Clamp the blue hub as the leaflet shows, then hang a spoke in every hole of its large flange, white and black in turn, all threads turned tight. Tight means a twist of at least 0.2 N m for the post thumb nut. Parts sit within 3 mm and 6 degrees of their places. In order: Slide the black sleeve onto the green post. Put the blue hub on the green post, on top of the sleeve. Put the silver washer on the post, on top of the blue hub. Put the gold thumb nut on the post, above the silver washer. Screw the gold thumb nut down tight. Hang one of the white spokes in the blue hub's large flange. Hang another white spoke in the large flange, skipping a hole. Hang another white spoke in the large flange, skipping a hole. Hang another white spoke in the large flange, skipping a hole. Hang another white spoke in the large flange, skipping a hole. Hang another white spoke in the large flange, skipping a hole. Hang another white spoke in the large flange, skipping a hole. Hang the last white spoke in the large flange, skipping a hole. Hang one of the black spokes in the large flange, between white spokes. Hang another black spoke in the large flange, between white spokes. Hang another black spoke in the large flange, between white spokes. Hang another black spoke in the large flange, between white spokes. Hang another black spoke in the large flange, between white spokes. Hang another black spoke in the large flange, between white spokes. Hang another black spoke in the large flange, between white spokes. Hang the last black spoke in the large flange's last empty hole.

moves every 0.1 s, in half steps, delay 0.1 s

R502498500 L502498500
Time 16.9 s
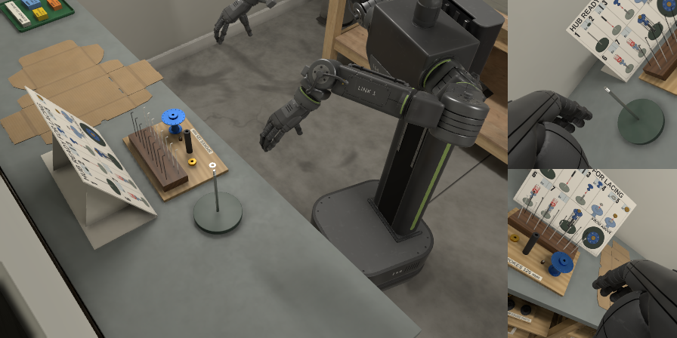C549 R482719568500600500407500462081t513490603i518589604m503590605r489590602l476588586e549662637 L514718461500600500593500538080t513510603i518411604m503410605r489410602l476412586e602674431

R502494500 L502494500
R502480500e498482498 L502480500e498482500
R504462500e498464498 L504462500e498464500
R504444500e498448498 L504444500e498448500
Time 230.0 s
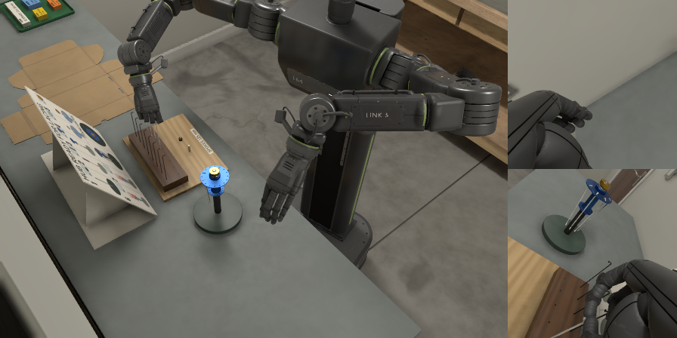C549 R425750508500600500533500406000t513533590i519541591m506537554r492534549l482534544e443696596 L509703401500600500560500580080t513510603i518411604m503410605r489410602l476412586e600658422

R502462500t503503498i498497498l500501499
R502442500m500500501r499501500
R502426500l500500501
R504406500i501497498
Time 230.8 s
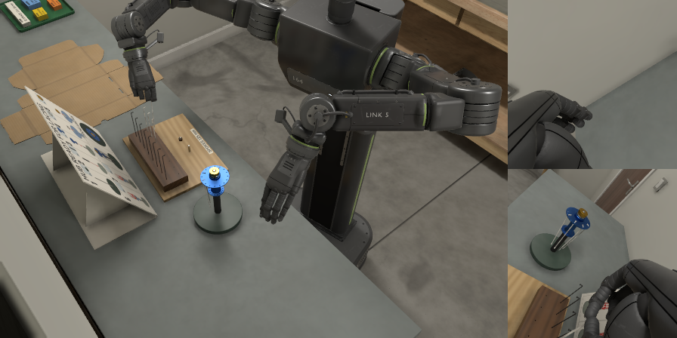C549 R427724506500600500535500406000t513532590i517541591m506537554r491535548l482534544e442693594 L509702402500600500560500580080t513510603i518411604m503410605r489410602l476412586e600658422

R559434418500470500500r500500501e461446423
R571456402500462500500r500500501e459438409
R576464397500460500500i500497498m500500501l501500501e463434399
R578470397500460500500r500500501e470438391
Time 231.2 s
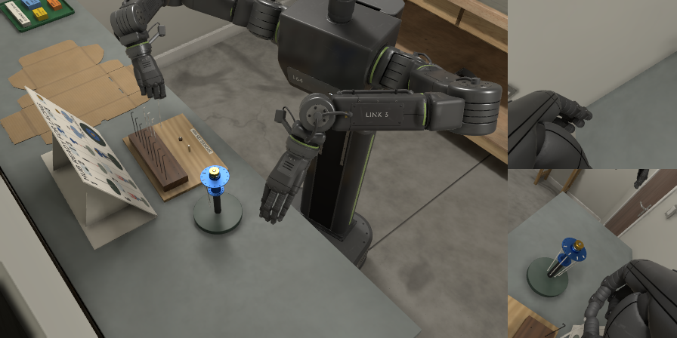C549 R437714491500600501553501415000t513533590i517541591m506537556r491535550l482534545e435684580 L509703401500600500560500580080t513510603i518411604m503410605r489410602l476412586e600657422

R578470397500460500500
R578470395498460498500
R578472395498458498500
R578472395498458498500e501462366
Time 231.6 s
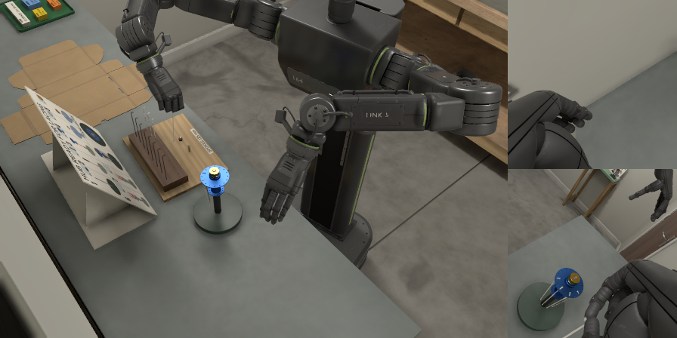C549 R449709473500600501571501430000t512532590i517541591m506537557r491535550l482534546e432675560 L509703401500600500560500580080t513510603i518411604m503410605r489410602l476412586e600657422

R580472395498458500500e511464364
R580474395498460500500e521470361
R578480395498460500500e531478361
R569502406498464500500
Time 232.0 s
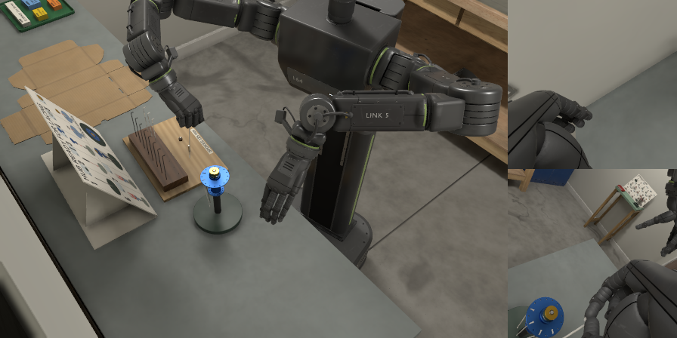C549 R462705455500600501586501449000t512532590i517541591m506537557r491535550l482534546e435669537 L509703401500600500560500580080t513510603i518411604m503410605r489410602l476412586e600657422

R557526422498470500500
R538542451498482500500
R519544479
R506532496
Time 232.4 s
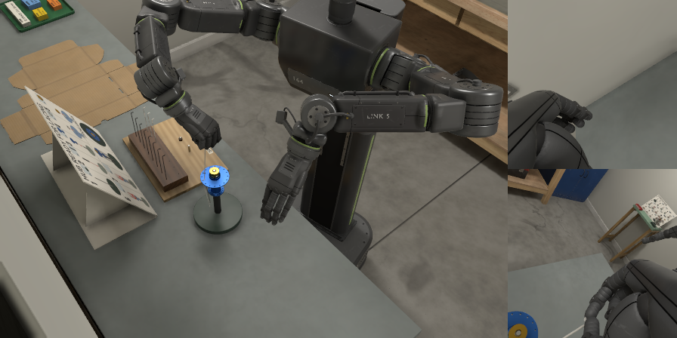C549 R470710444500600501592501461000t512532590i517541591m506537557r491535550l482534546e438671524 L510703401500600500560500580080t513510603i518411604m503410605r489410602l476412586e600657422

hold
hold
hold
hold
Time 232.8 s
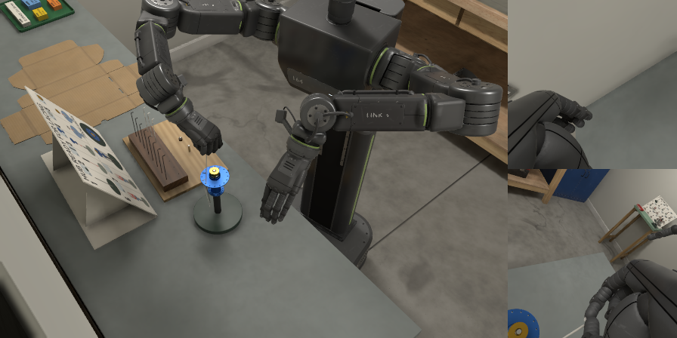C549 R470712444500600500592500461000t512532590i517541591m506537557r491535550l482534546e438673524 L509702401500600500560500580080t513510603i518411604m503410605r489410602l476412586e600657422

hold
hold
R498500504
hold
hold
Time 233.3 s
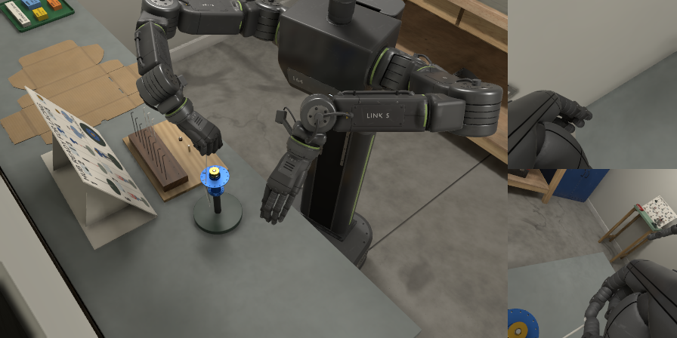C549 R469712444500600500592500461000t512532590i517541591m506537557r491535550l482534546e438673524 L509703401500600500560500580080t513510603i518411604m503410605r489410602l476412586e600657422

hold
hold
R508504508
R514508512
R516514515
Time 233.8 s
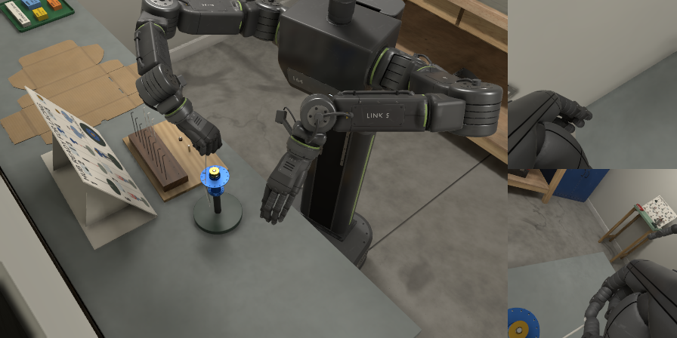C549 R470713445500600500592500461000t512532590i517541591m506537557r491535550l482534546e437673524 L509703401500600500560500580080t513510603i518411604m503410605r489410602l476412586e600657422

R514516512e498502504
R510516508e500500498
R504514504
R502512502
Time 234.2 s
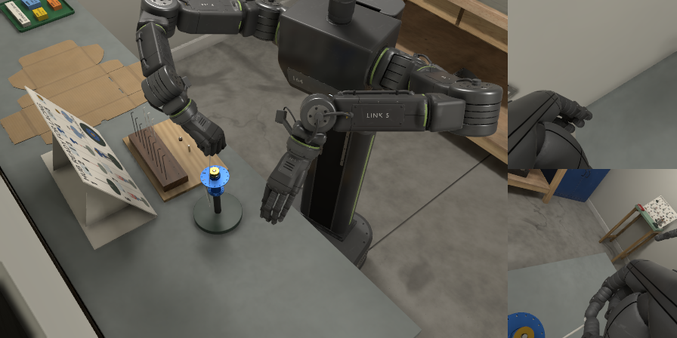C549 R472715446500600500592500461000t512532590i517541591m506537557r491535550l482534546e437673525 L509703401500600500560500580080t513510603i518411604m503410605r489410602l476412586e600657422

R500510502
hold
hold
R502500502
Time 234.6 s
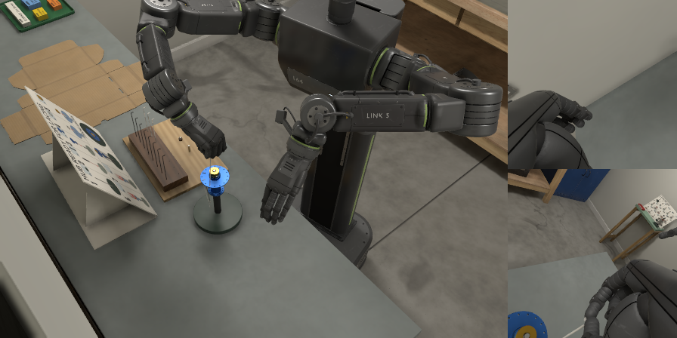C549 R471717446500600500592500461000t512532590i517541591m506537557r491535550l482534546e437674525 L509703401500600500560500580080t513510603i518411604m503410605r489410602l476412586e600657422

R502500502
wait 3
R498524502502500504500m500499501r500499501l500499501
R496550500504500508500m500499502
R492580496505504516500r500499502l500499501
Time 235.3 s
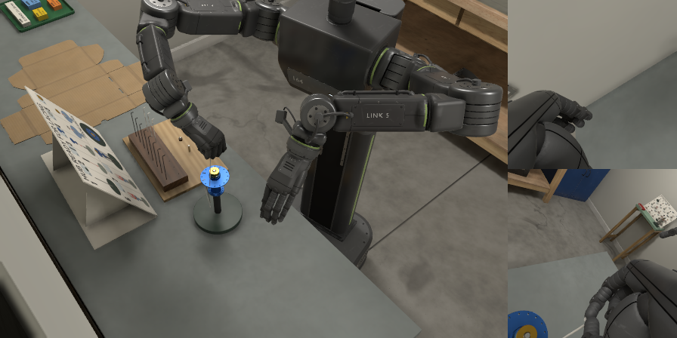C549 R471719446499600501592502461000t512532590i517541591m506537557r491535551l482534546e437675525 L509703401500600500560500580080t513510603i518411604m503410605r489410602l476412586e600657422

R490600494507506520500e507516474
R492608496507506518500m500500501l500500501
R496604500506504514500
R498584502
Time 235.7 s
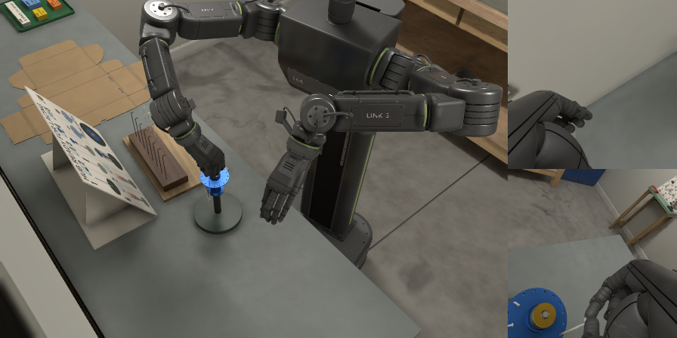C549 R469736445489599506590512459000t512532590i517541591m506536559r491534553l482533547e437679521 L509703401500600500560500580080t513510603i518411604m503410605r489410602l476412586e600657422

R500560502t503503499i500498499
R500532502t501501500i500499500
Rt500499500i500501500
R502500502t500498500
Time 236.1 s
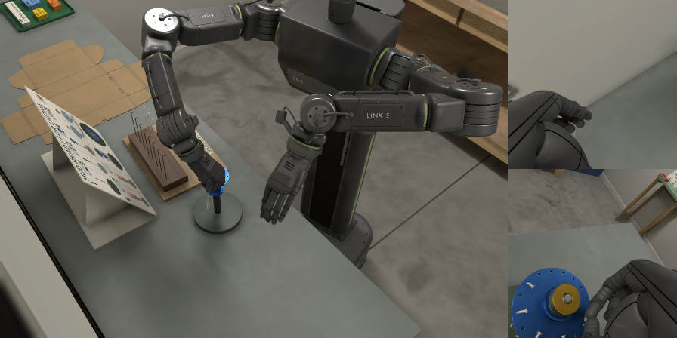C549 R469746445487599507590515459000t512532590i516541591m506536559r491534553l482533548e437682520 L509703401500600500560500580080t513510603i518411604m503410605r489410602l476412586e600657422

R502492502t500497500i500502500
R498468506500502500500i500503501
R491446516500504500500t501494500i499509500m500500501r500500501l500500501e497470518
R472440543500514498500t502495500i499509500m500500502r500500502
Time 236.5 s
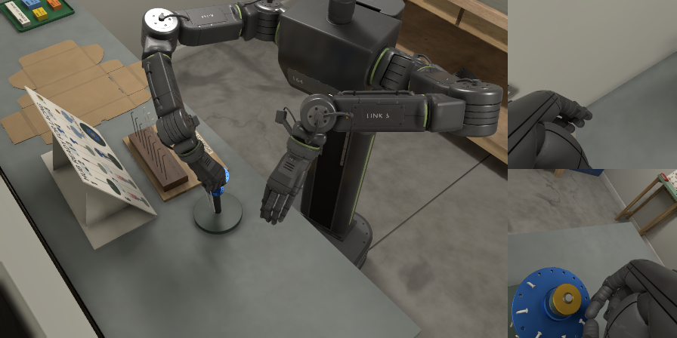C549 R469744445487599506590515458000t512529590i517544592m506536559r491534553l482533548e437680521 L509703401500600500560500580080t513510603i518411604m503410605r489410602l476412586e600657422

R454450570498522496500t502497501i499507500m500500502
R445472584498528496500t501500500i499503500m500500502r500500502l501500501
R445492582498526496500
R449506574498524496500t500501500e483506587
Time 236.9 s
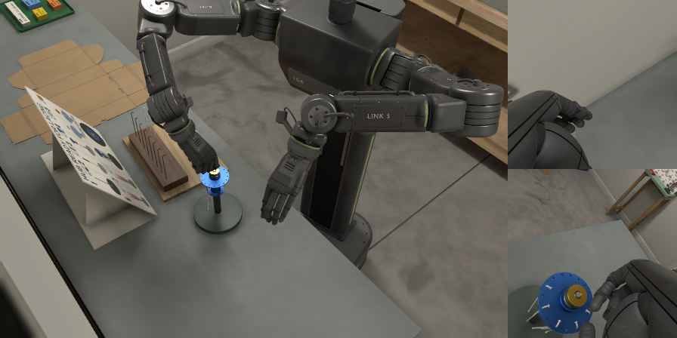C549 R462736456489599507584513447006t514526590i515552592m506536562r491534555l482533549e432678537 L510703401500600500560500580080t513510603i518411604m503410605r489410602l476412586e600657422

R454514568498522496500l500500501
R458514567498522496500
R458514567498522498500
R458514567498522498500
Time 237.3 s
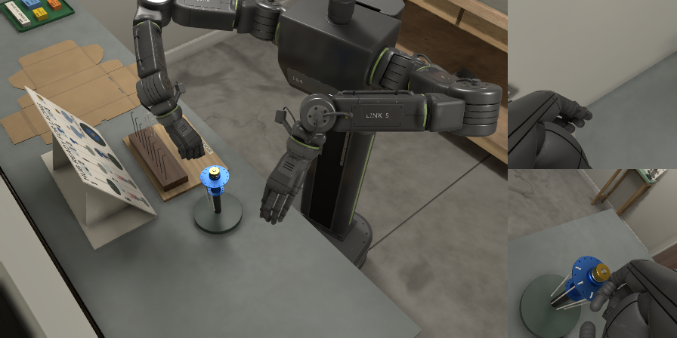C549 R454738467492600506576510436005t514527591i515552592m506536562r491534556l482533550e430680552 L509703401500600500560500580080t513510603i518411604m503410605r489410602l476412586e600657422

R456514567498522498500
R458514567498522496500
R456514567498520496500
R458514567498520498500
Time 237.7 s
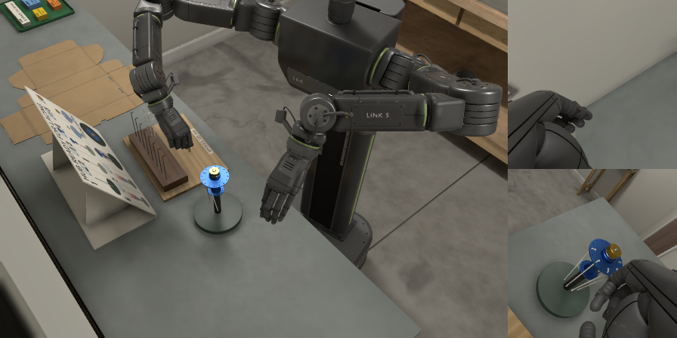C549 R446741478495600505568507427005t514527591i515552592m506536562r491534556l482533550e431685566 L509702401500600500560500580080t513510603i518411604m503410605r489410602l476412586e600657422

R458512567498522498500
R458512567498522498500
R458512567498522498500
R458514567498520498500
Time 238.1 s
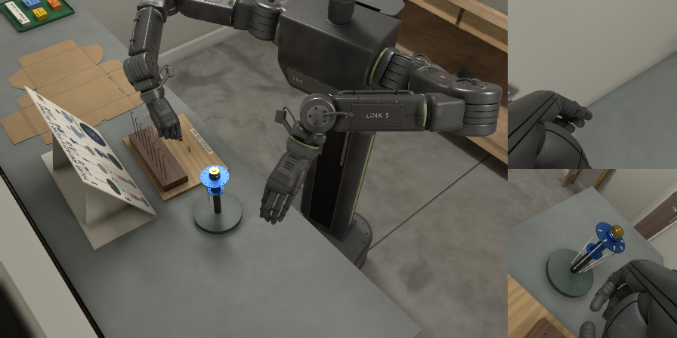C549 R438743489497600504558505419005t514527591i515552592m506536562r491534556l482533550e434689579 L509703401500600500560500580080t513510603i518411604m503410605r489410602l476412586e600657422

R458514565498522498500
R458514565498522498500
R458512565498522500500
R458512567498522500500
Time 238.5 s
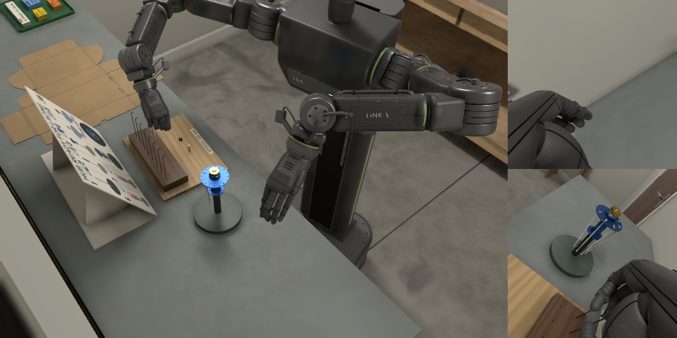C549 R432745499499600503549503413005t514527591i515552592m506536562r491534556l482533550e438693588 L509703401500600500560500580080t513510603i518411604m503410605r489410602l476412586e600658422

R458512567496520500500
R462512563496520500500
R466512553498518500500e529522533
R479508535
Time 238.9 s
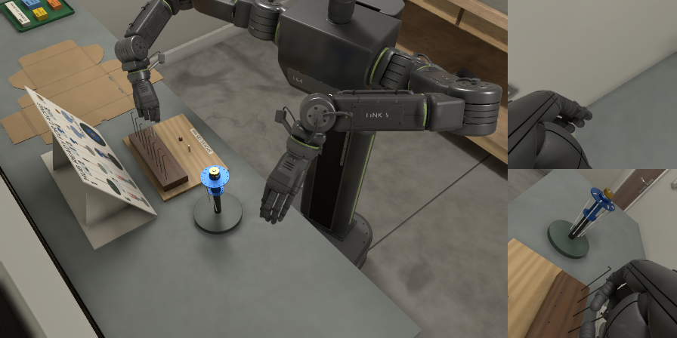C549 R423748511500600500536500407005t514527591i515552592m506536562r491534556l482533550e445697599 L509702402500600500560500580080t513510603i518411604m503410605r489410602l476412586e600657422

hold
R498500506500502500500
hold
hold
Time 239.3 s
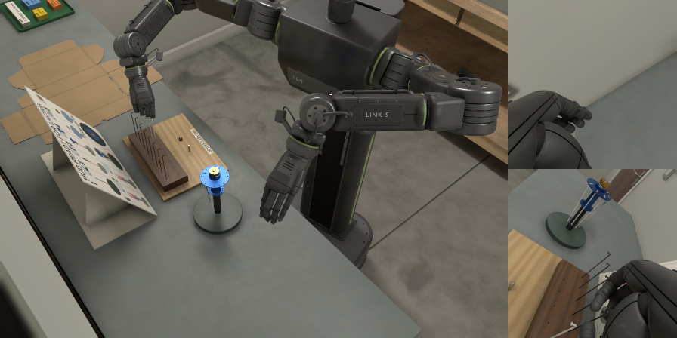C549 R421749514500600500533500406005t514527591i515552592m506536562r491534556l482533550e446699600 L509703402500600500560500580080t513510603i518411604m503410605r489410602l476412586e600657422

hold
hold
R504498500
R506498498
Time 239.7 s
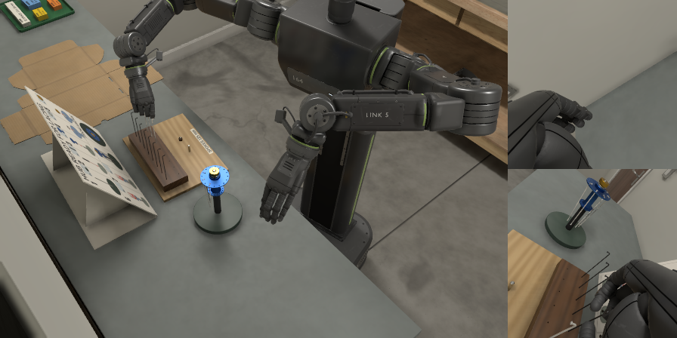C549 R421749514500600500532500405005t514527591i515552592m506536562r491534556l482533550e446699600 L509702402500600500560500580080t513510603i518411604m503410605r489410602l476412586e600657422

hold
hold
hold
hold
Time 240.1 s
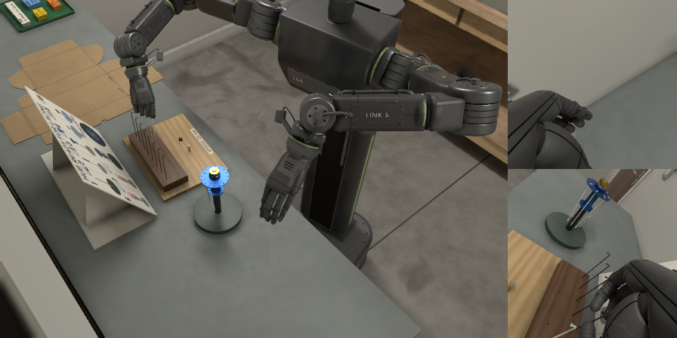C549 R421749514500600500533500405005t514527591i515552592m506536562r491534556l482533550e446699600 L509703401500600500560500580080t513510603i518411604m503410605r489410602l476412586e600657422

hold
hold
hold
hold
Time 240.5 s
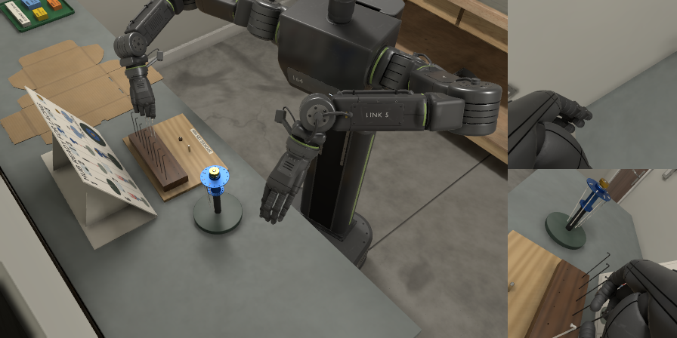C549 R421749514500600500533500405005t514527591i515552592m506536562r491534556l482533550e446699600 L509703402500600500560500580080t513510603i518411604m503410605r489410602l476412586e600657422

R502514500
R502530500
R502536502
R502532502
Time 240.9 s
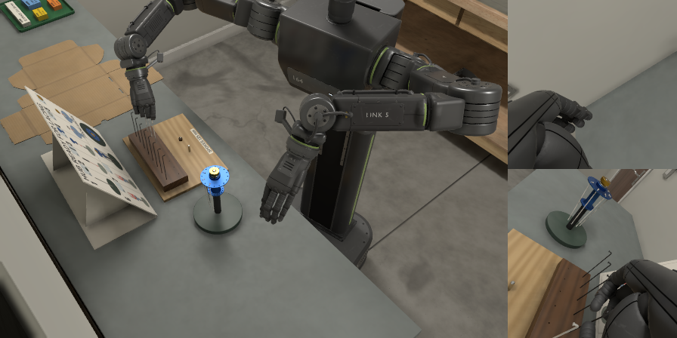C549 R421752514500600500532500405005t514527591i515552592m506536562r491534556l482533550e446698600 L509703402500600500560500580080t513510603i518411604m503410605r489410602l476412586e600657422

hold
R504508500
hold
hold
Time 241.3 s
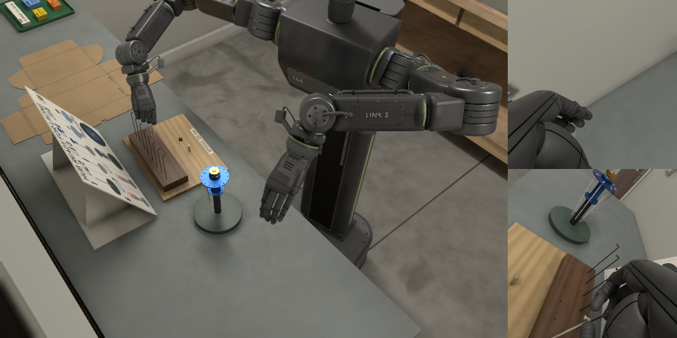C549 R421755514500600500532500405005t514527591i515552592m506536562r491534556l482533550e446698599 L509703402500600500560500580080t513510603i518411604m503410605r489410602l476412586e600657422

hold
Rt500504500i500495500
hold
Ri501495500
Rt501503500i501495500
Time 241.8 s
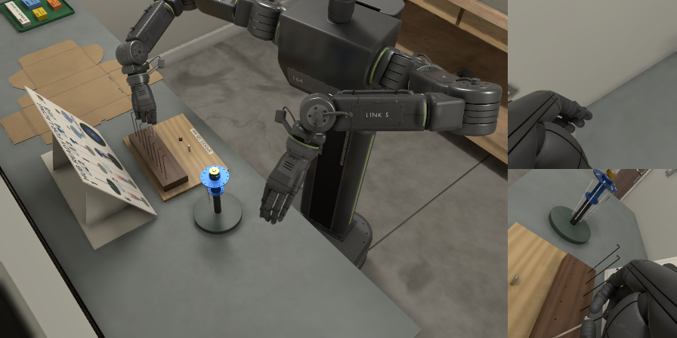C549 R421755514500600500533500405000t514530591i515548592m506536562r491534556l482533550e446698599 L509703401500600500560500580080t513510603i518411604m503410605r489410602l476412586e600657422

Ri501495500
Rt500503500i500496500
Rt500504500
Rt500504500
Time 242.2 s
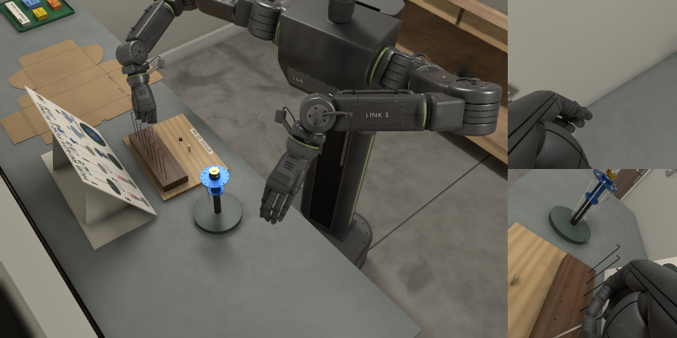C549 R421755514500600500533500405000t515532591i516544592m506536562r491534556l482533550e446698599 L509703402500600500560500580080t513510603i518411604m503410605r489410602l476412586e600657422

Rt500501499i500498499
Rt501503497i502494496m499500499r500500498l500500499
Rt501505496i502493495m500500497l501500498
Rt501507496i501492495r500500497
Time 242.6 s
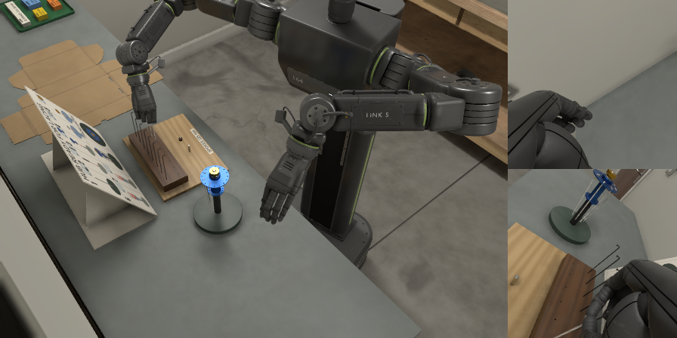C549 R421755514500600500533500405000t515533591i518543592m505536561r491534555l482533549e446698599 L509703401500600500560500580080t513510603i518411604m503410605r489410602l476412586e600657422

R502492500m500500497l501500498
R502484500t502508496m500500497r500500498l500500498
R502476500t503507496i500494496r500500498l500500498
R502470500t503504498i500496498m500500498r500500498l500500498
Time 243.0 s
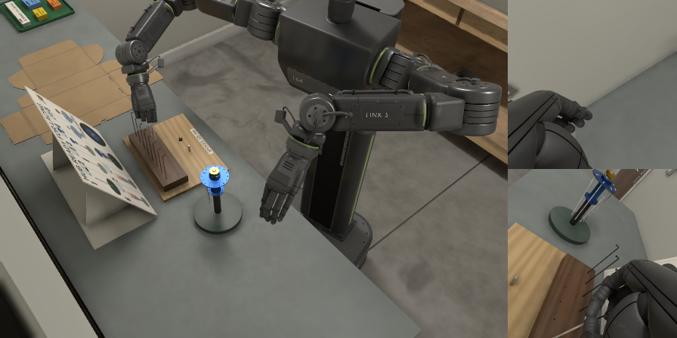C549 R421754514500600500533500405000t513533590i517542591m505536557r492534552l482533547e446698600 L509702402500600500560500580080t513510603i518411604m503410605r489410602l476412586e600657422

R502474500
hold
R502492500
hold
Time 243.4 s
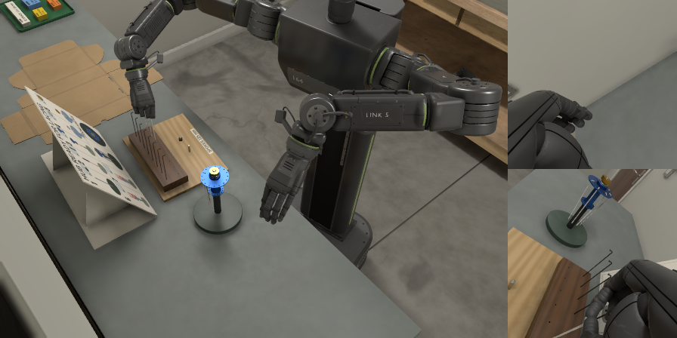C549 R421751514500600500533500405000t513533591i516542592m506536556r492534550l482533545e446698600 L509703401500600500560500580080t513510603i518411604m503410605r489410602l476412586e600657422

Rm500501501r500501500l500501501
hold
R502494502
R502480500
R502464500
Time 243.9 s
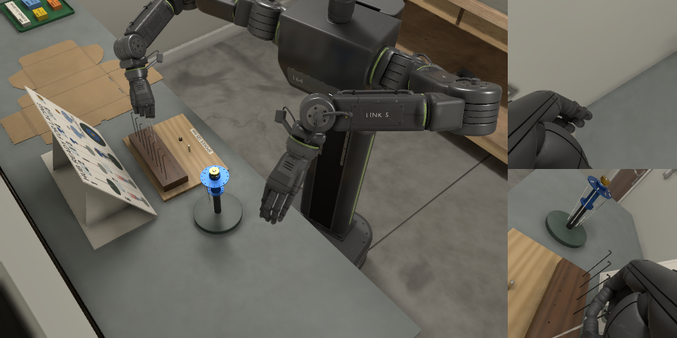C549 R421750514500600500533500405000t513533591i516542592m506537557r492535551l482534546e446698600 L509703402500600500560500580080t513510603i518411604m503410605r489410602l476412586e600657422

R504444500
R504426500
R504406500
R504390498500498500500
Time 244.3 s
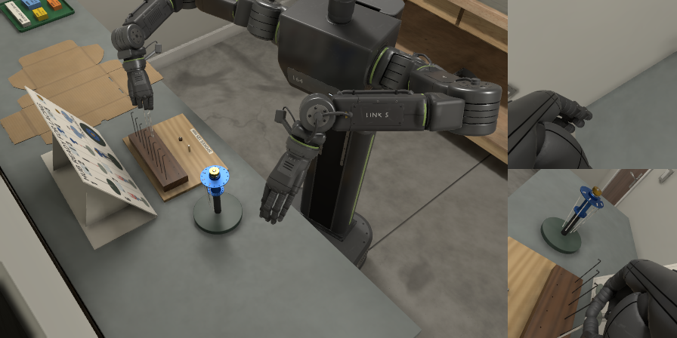C549 R421738514500600500532500405000t513533591i516542592m506537557r492535551l482534546e446698600 L509703402500600500560500580080t513510603i518411604m503410605r489410602l476412586e600657422

R510382486500494500500
R521386469500488500500
R538408441500478500500
R555434416500468500500
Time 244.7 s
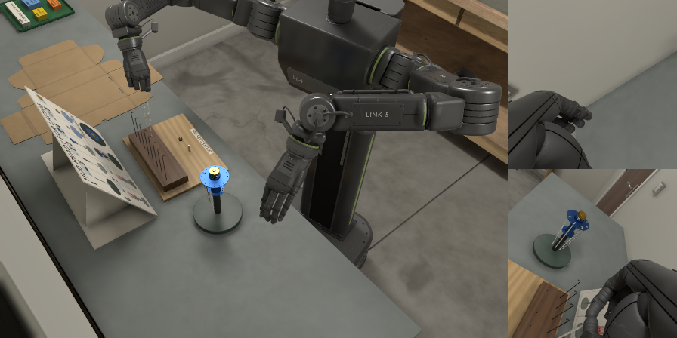C549 R423722511500600500536500407000t513533591i516542592m506537557r492535551l482534546e444695597 L509702402500600500560500580080t513510603i518411604m503410605r489410602l476412586e600657422

R567456400500462498500
R576466395500458498500e457444404
R582470397500458500500e463442399
R585472401500458500500e472440397
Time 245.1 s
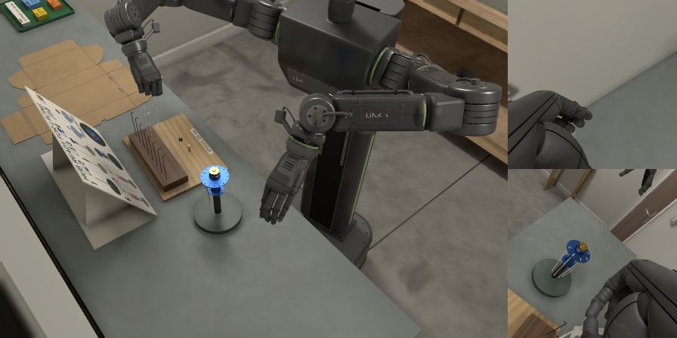C549 R435713492500600501559501419000t513533591i516542592m506537557r492535551l482534546e435684580 L509703401500600500560500580080t513510603i518411604m503410605r489410602l476412586e600657422

R587472403498458500500
R587472403498458500500
R589472403498458500500
R589472403498458498500e500456374
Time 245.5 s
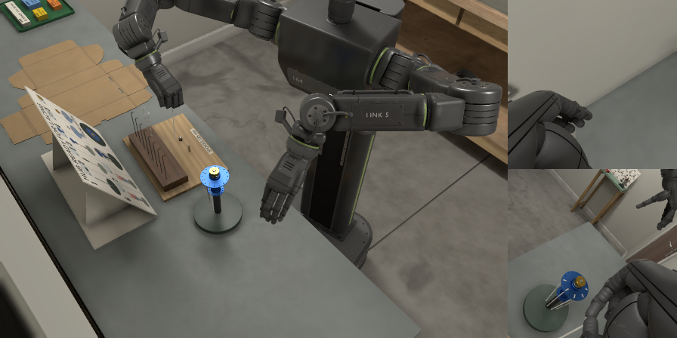C549 R449708476499600501577501436000t513533591i516542592m506537557r492535551l482534546e432676561 L509702401500600500560500580080t513510603i518411604m503410605r489410602l476412586e600657422

R589472403498458498500
R589474405498458498500
R589480403498458500500
R587488405498458500500e535486365
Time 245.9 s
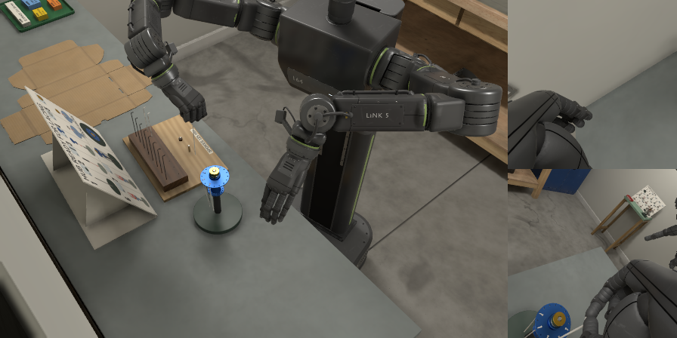C549 R464704459500600501590500457000t513533591i516542592m506537557r492535551l482534546e434670539 L509703401500600500560500580080t513510603i518411604m503410605r489410602l476412586e600657422

R577512415498464500500t504505497i501497498e536498377
R563536428498470500500e534510399
R540550453498480500500
R521548477
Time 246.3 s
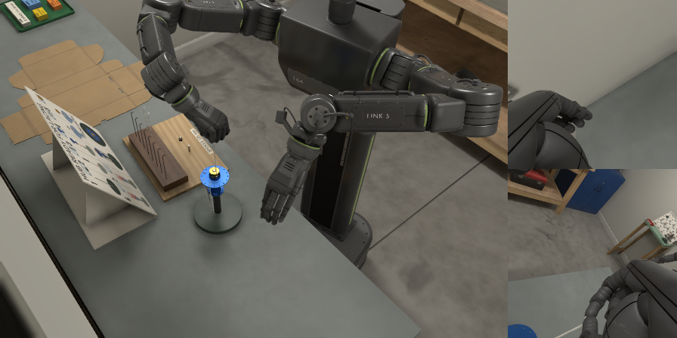C549 R475708445500600501597500475000t514533591i517542591m506537557r492535551l482534546e440670521 L510703401500600500560500580080t513510603i518411604m503410605r489410602l476412586e600657422

R508532494
hold
hold
R500500502500500500500
